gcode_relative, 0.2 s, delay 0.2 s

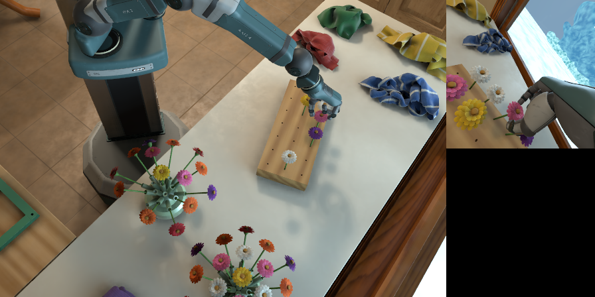R 403 650 156, 8 -3 -100, 38 93 0, 25, tips 15 18 124, 15 72 125, 6 43 71. Base. Camera 1047 192 1177, -49 11 -87, 18 98 3

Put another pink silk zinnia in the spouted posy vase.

G91 G1 X10.0 Y-27.1 Z23.9 A0.1 B1.3 C-3.8 S9.6
M100 (middle) 0.0 0.0 -1.6
